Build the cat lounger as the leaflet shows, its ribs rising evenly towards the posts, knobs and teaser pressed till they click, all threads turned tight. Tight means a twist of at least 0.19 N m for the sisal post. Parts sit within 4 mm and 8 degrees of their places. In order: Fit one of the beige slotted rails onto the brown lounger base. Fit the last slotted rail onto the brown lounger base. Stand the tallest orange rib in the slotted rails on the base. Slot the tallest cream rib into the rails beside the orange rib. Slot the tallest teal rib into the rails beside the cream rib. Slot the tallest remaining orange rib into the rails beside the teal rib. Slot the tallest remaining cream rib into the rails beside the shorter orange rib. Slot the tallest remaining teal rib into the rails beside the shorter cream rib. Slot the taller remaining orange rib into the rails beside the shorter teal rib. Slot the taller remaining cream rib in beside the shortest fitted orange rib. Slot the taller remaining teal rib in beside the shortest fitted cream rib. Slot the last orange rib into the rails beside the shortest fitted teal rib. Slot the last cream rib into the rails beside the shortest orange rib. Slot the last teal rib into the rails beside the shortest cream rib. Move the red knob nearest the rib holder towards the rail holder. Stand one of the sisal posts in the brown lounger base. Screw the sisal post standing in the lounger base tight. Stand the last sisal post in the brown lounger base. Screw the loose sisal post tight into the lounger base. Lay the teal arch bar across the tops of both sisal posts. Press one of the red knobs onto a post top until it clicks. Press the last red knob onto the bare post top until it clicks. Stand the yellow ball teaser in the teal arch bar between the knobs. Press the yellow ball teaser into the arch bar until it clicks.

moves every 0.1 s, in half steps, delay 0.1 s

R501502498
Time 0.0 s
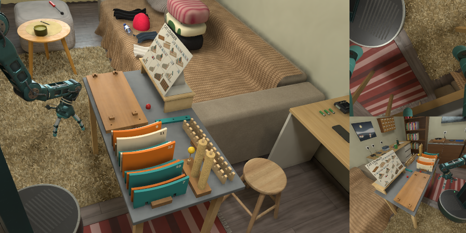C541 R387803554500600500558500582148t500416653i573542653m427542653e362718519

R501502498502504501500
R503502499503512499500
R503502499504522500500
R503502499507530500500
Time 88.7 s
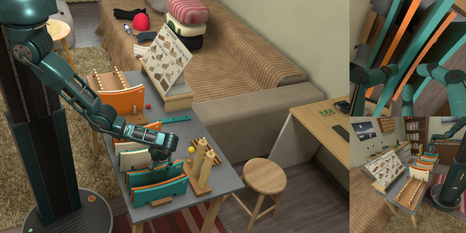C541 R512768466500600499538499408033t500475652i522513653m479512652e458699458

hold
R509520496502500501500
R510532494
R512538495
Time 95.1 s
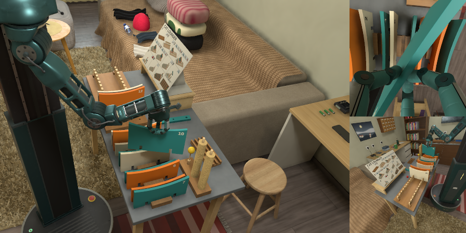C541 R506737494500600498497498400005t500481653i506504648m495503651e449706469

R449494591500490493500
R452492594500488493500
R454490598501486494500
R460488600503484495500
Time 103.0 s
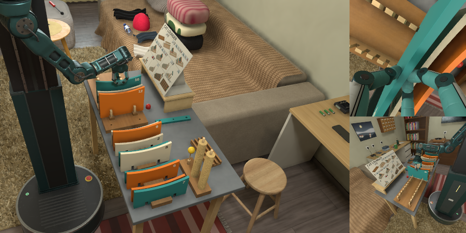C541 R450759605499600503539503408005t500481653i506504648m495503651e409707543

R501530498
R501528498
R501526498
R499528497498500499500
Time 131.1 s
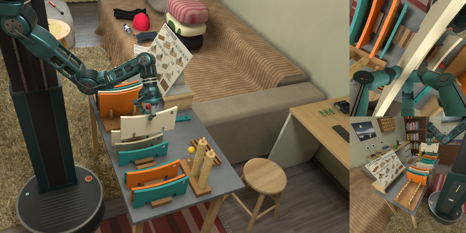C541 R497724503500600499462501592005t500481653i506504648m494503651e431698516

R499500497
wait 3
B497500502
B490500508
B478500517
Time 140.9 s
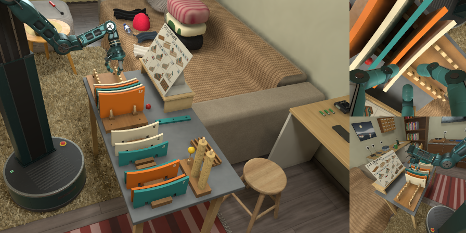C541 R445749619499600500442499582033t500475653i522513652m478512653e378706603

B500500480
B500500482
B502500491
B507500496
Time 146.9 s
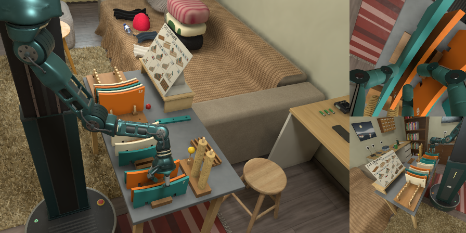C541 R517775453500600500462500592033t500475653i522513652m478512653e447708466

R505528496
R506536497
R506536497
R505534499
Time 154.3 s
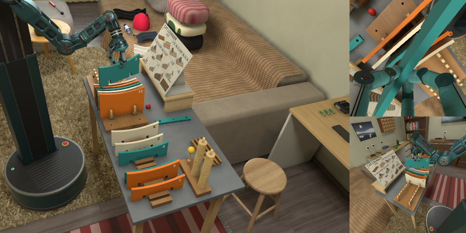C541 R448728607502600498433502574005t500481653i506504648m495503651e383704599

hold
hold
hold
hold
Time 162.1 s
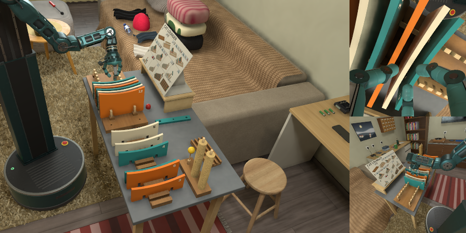C541 R441758620502600498464503593033t500475653i521512652m479512652e376707605

R509462441503508499500
R506476462503506499500
R502490480
R501498494
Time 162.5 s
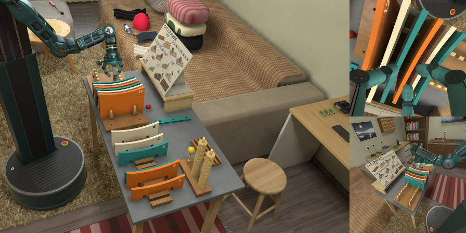C541 R443749607503600501470499595033t500475653i522513652m479512652e376708599

hold
hold
hold
hold
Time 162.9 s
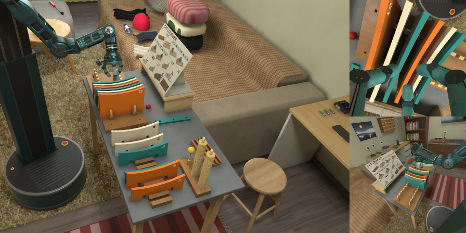C541 R443749606503600501470499595033t500475653i522513652m479512652e377708598

B505500498
B514500495
B525500491
B535500487
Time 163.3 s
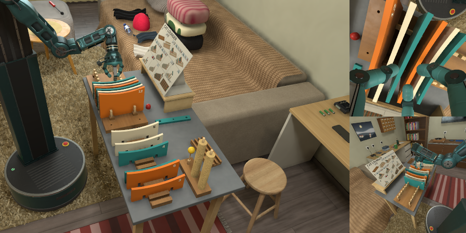C541 R445748604503600501471500596033t500475653i522513652m479512652e378708597

B544499482
B553499479
B560499478
B565499477
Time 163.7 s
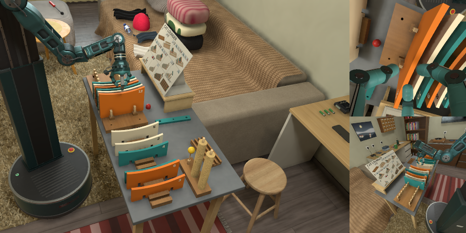C541 R458749583503600501476500597033t500475653i522513652m479512652e390708581

R502502497 B568498474
B571498473
B573498474
B572498475
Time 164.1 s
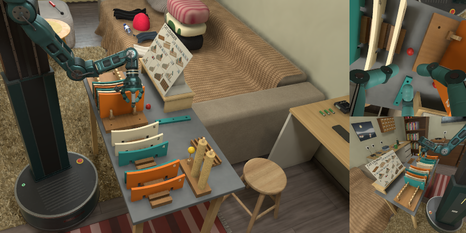C541 R477750549502600502483499599033t500475653i522513652m479512652e406708556

B569498475
B565499478
B558498476
B552499480
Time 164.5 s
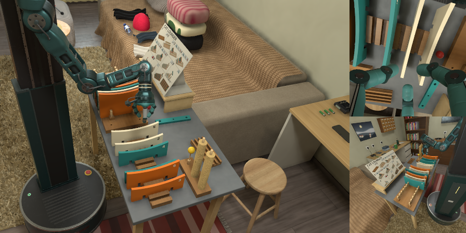C541 R492749524502600499490501599033t500475653i522513652m479512652e419710528

R498506464 B544499485
B534499489
R522506518 B524500491
B513500496
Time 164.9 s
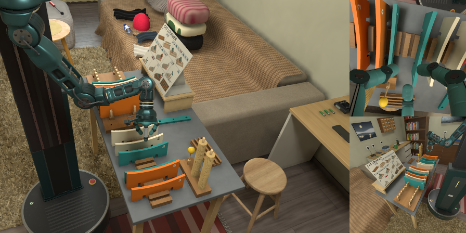C541 R496748494504600503495498600033t500475653i522513652m479512652e431708509

hold
hold
hold
hold
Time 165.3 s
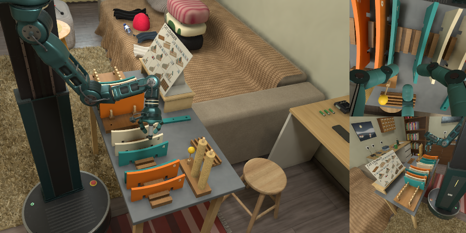C541 R500749499503600500495500600033t500475653i522513652m479512652e433708506

hold
hold
hold
hold
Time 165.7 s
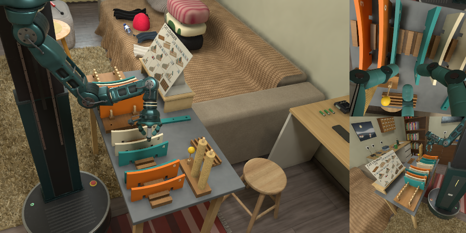C541 R499749496503600501495499600033t500475653i522513652m479512652e433708506

R498502496
hold
B500500500
R507512492500496500500
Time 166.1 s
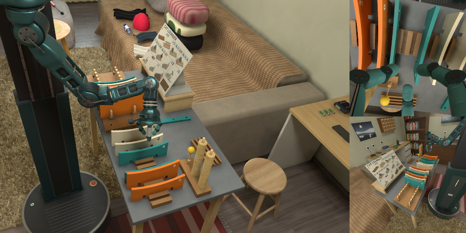C541 R499748496503600501495499600033t500475653i522513652m479512652e433708506

R510524487499492502500
R513540473499484502500
R516554456500478500500
R520570442500472500500
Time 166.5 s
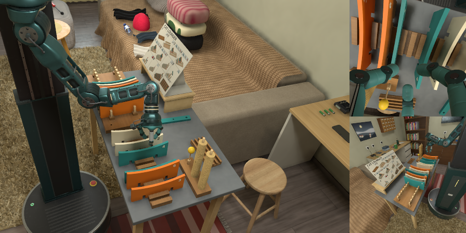C541 R501754493502600500487500599033t500475653i522513652m479512652e433708504

R523582437499470502500
R525584445499472502500
R523580458497476501500
R517564471498484499500
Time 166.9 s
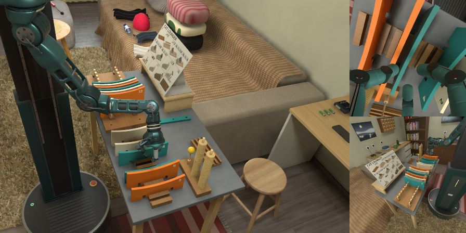C541 R505770482500600501468499595033t500475653i522513652m479512652e434708500

R511546481498490499500
R506524490
hold
hold
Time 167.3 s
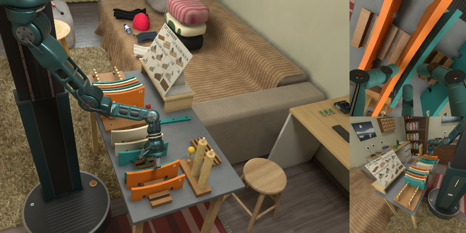C541 R506777478500600500462500593033t500475653i522513652m479512652e436706498

hold
hold
hold
R502504497
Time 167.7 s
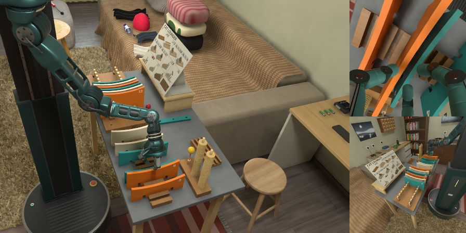C541 R506777478500600500462500593033t500475653i522513652m479512652e436706498

R503504495
hold
hold
hold
R503516499502498501500
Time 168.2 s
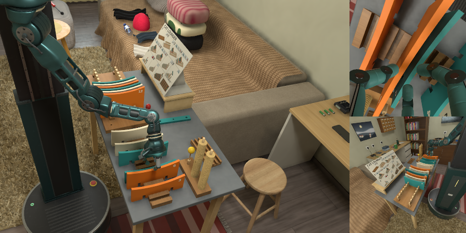C541 R507777478500600500462500593033t500475653i522513652m479512652e436706498

R503528499
R504536498
R504536498
R503532499
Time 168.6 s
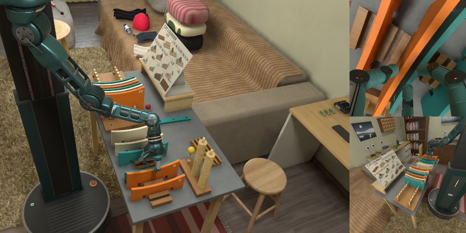C541 R507782478500600500461499592033t500475653i522513652m479512652e438705497

R503526499
R503518499
hold
hold
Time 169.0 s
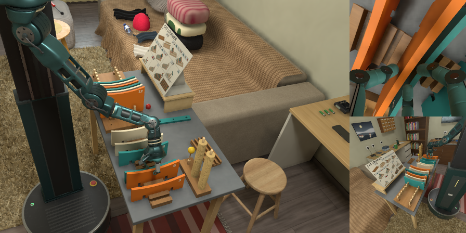C541 R507786478500600500461500592033t500475653i522513652m479512652e440703497

Rt500504499i498499500m502499500
Rt500506499i496498500m504498500
Rt500506500
Rt500504500i496498500m504498500
Rt500504500i496498500m504498500
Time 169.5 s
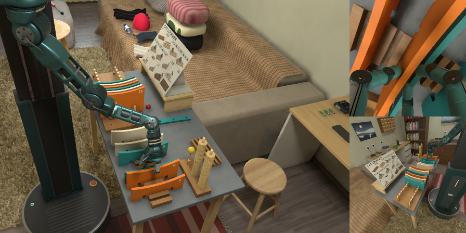C541 R507786478500600500461500592025t500480652i519511652m482511652e440703497

Rt500505500i496498500m504498500
Rt500502500i496498500m504497500
Rt500499500i496497500m500500499
Ri495497499m500500499
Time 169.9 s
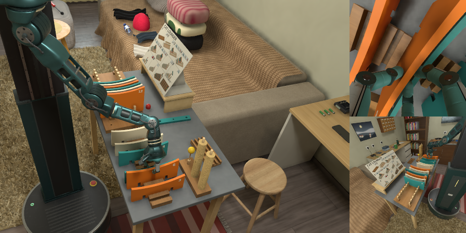C541 R507786478500600500461500592018t500483653i515509653m485509653e440703497

Ri495497499
Ri495497499
Ri495497500
hold
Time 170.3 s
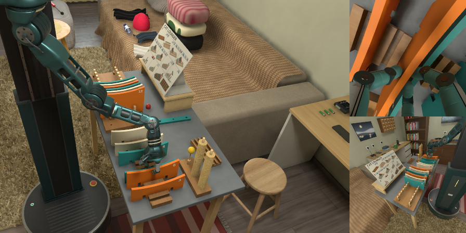C541 R507786478500600500461500592017t500481653i511507653m485509652e440703497

Ri494497499
Ri494496499
Rt500510496i489494493m509495496
Rt500518491i480489485m518490489
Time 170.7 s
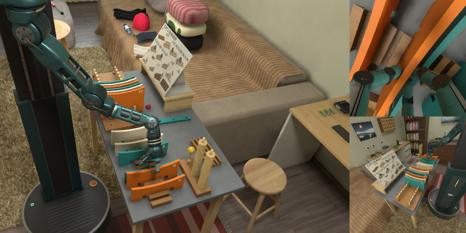C541 R507786478500600500461500592015t500480653i508505654m485509652e440703497

Rt500524487i474485478m524486483
Rt500524487i476486480m517490488
Ri477486481m513492491
Ri478486482
Ri478486482
hold
R504500498i478486482
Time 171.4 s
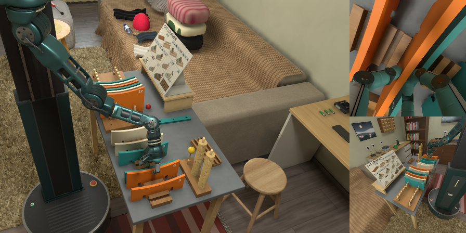C541 R507786478500600500461500592005t500481653i506503651m494504647e440703497

R504488498i478486482
R503472499i479485483m512492492
R501458498i479485483m512492492
R501448498i479485483m512492492
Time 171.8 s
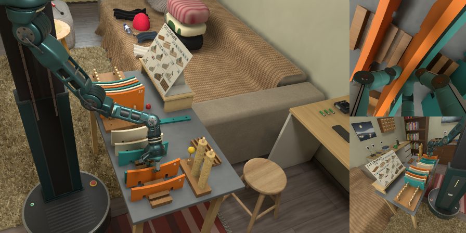C541 R507782478500600500462500592005t500481653i505503651m494504648e439705497

R502436501i479485483m512492492
R505426507i479484483m512492492
R506414517500502500500i480484483m512492492
R507404527t500524486i480484482m512492492
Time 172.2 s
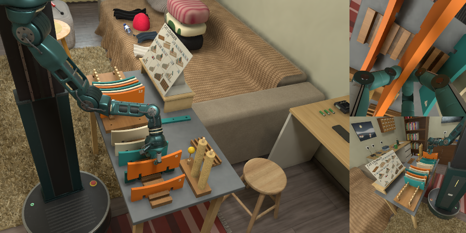C541 R507768479500600500462500592005t500481653i505503651m494504648e435707498

R508400537500504500500i480484482m512492492
R506400545500506500500i480484482m511492492
R504404549500510500500t501525486i481483482m511491492
R506404550500510500500t501525486i481483483m511491492
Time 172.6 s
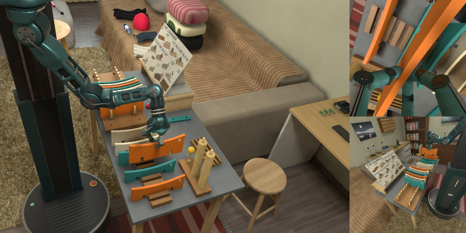C541 R508747488501600500465501594005t500481653i505503651m494504648e437706501

R507410548500510500500t501525486i481483483m511491492
R506416545500508500500t501525486i481483483m511491492
R503436534502506501500t501525486i481483483m511491493
R503458523502504501500t501525486i481483483m510491493
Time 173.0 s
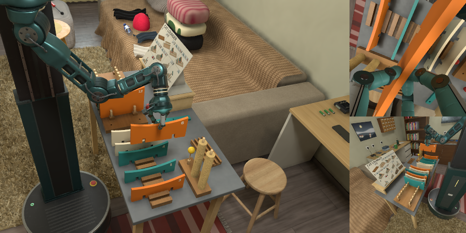C541 R509729498502600500471501596005t500481653i505503651m494504648e443701506

R501480510t501525486i481482483m510491493
Rt501525486i481482483m510491493
Rt501525486i481482483m510492493
R502502497t501525486i481482483m510492493
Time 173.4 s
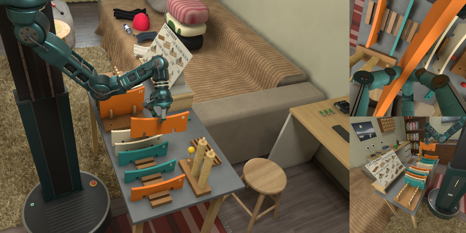C541 R509725500501600500472500596005t500481653i505503651m494504648e445699508

R501502494t501525486i482482483m509492493
Rt501525486i482482483m509492494 B496500502
Rt501525486i482482483m509492494 B488500504
Rt501525486i482482483m509492494 B478500506
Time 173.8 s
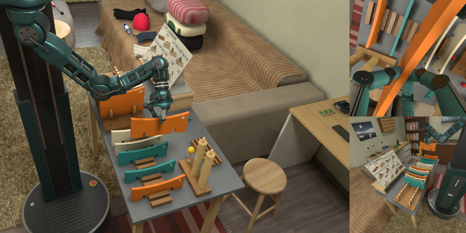C541 R509725500501600500472500596005t500481653i505503651m494504648e445699508

Rt501526486i482481483m509492494 B469500507
R498498508498500499500t501526485i482481483m508492494 B460500506
Rt501526485i482481483m508492494 B452500508
Rt501526485i482481483m508492494 B445500510
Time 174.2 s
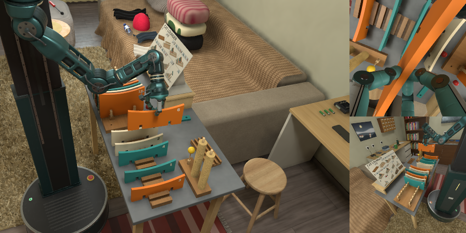C541 R503725515501600500470500595005t500481653i505503651m493504648e440699520

Rt501526485i482481483m508492494 B438499515
Rt501526485i483481483m508492494 B434499515
Rt501526485i483481483m507492494 B430499513
Rt501526485i483481483m507492495 B427499513
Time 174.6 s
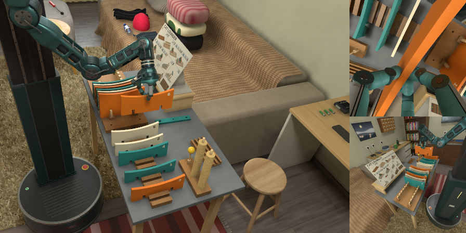C541 R491725542501600500466500594005t500481653i505503651m493504648e428699543

Rt501526485i483481483m507492495 B427499516
Rt501526485i483481483m507492495 B426499517
Rt501526485i483480483m507492495 B427499517
Rt501526484i483480483m506492495 B426499519
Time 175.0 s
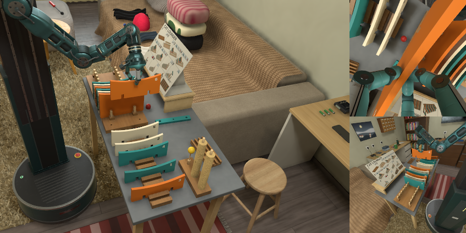C541 R472724571502600501462500592005t500481653i505503651m493504648e411699572

Rt501526484i483480483m506492495 B430499515
Rt501526485i484480484m506492496 B435499515
Rt501526485i484480484m506492496 B441499514
Rt501526485i484480484m506492496 B447499511
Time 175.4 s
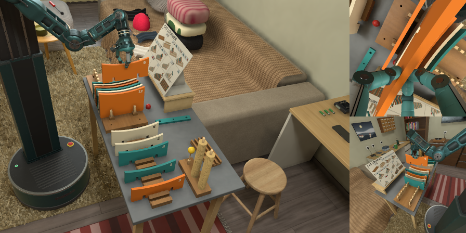C541 R458726605501600499457501590005t500481652i505503651m493504648e394699598

Rt501526485i484480484m506492496 B453500510
Rt501526485i484480484m505492496 B461500508
Rt501526485i484480484m505492496 B468500507
Rt501526485i484480484m505492496 B477500506
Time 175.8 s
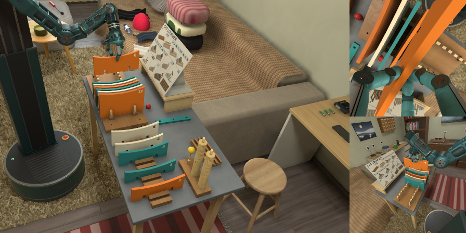C541 R443724620502600500455501589005t500481652i505503651m493504648e381700615

Rt501526485i484480484m505492496 B486500504
Rt501526485i484480484m505492496
Rt501526485i484480484m505492496
Rt501526484i484480484m505492496
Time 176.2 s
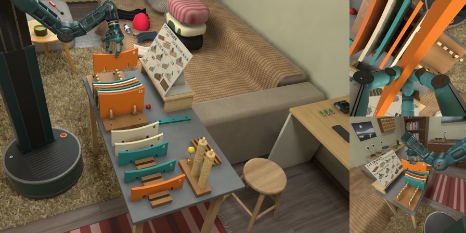C541 R443726626501600500454501589005t500481652i505503651m493504648e377699622

Rt501527484i484480484m504492496
Rt501527484i484480484m504492496
Rt501526484i484480484m504492496
Rt501526484i484480484m504492496
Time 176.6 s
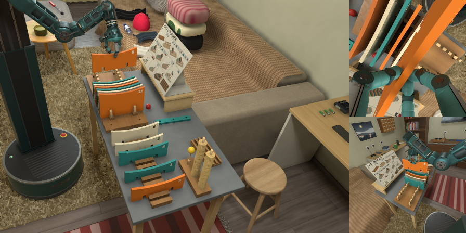C541 R441725625502600500454500589005t500481652i505503651m493504648e378699621

Rt501526485i484480484m504492497
Rt501526485i484480484m504492497
Rt501526485i484480484m504492497
Rt501526485i484480484m504492497
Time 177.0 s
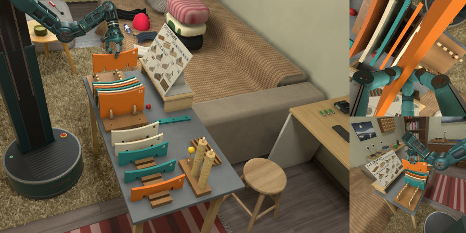C541 R442725625501600500454500589005t500481652i505503651m493504648e378699621

R498508508t501526484i484480483m504492496
R496520514t501526484i484480483m504492496
R491538527499502502500t501526485i484480484m504492497
R483552541500504500500t501526485i484480484m504492497
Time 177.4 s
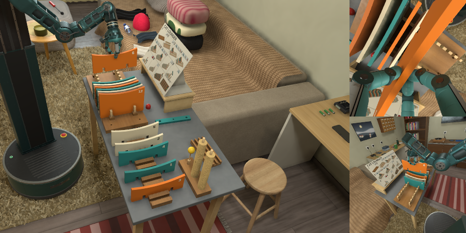C541 R441727627501600500454500589005t500481652i505503651m493504648e377699622

R480566551500506500500t501526485i484480484m504492497
R479576552501508503500t501526484i484480484m504491496
R482586547t501526484i484480484m504491496
R484592539500504500500t501526485i484480484m504491497
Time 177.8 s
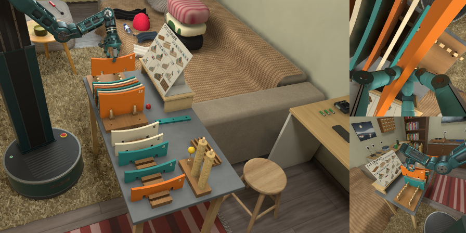C541 R437741637500600500459500591005t500481652i505503651m493504648e373701625

R489592526500504500500t501526485i484480484m503491497
R492586514t501526485i484480484m503491497
R497568505t501526485i484480484m503491496
R497548501t501526485i484480484m503491496
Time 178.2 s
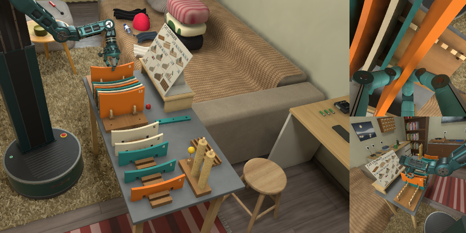C541 R435760642499600500460500592005t500481652i505503651m493504648e370703627

R500526500499500497500t501526485i484480484m503491497
Rt501526485i484480484m503491497
Rt501526485i484480484m503491497
Rt501526485i484480484m503491497
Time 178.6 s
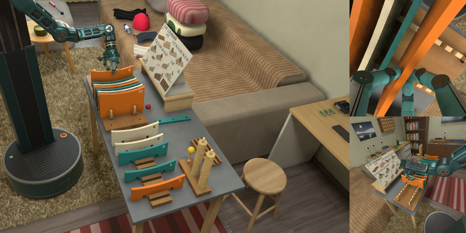C541 R435765642500600500460500592005t500481652i505503651m493504648e370703627

Rt501526485i484480484m503491497
Rt501526485i484480484m503491497
Rt501526485i484480484m503491497
R499500502t501526485i484480484m503491497
Rt501526485i484480484m503491497
Rt501526485i484480484m503490497
R498500499t501526485i484480484m503490497
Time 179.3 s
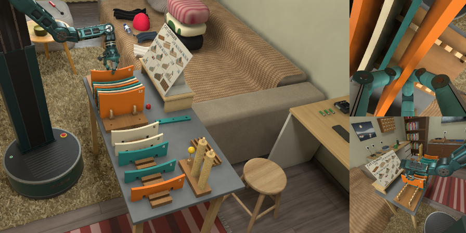C541 R435765642500600500460501592005t500481652i505503651m493504648e370703627

Rt501526485i484480484m503490497
R500502500t501526485i484480484m503490497
R500508500501502498500t501526485i484480484m503490497
R500512500502504497500t501526485i484480484m503490497
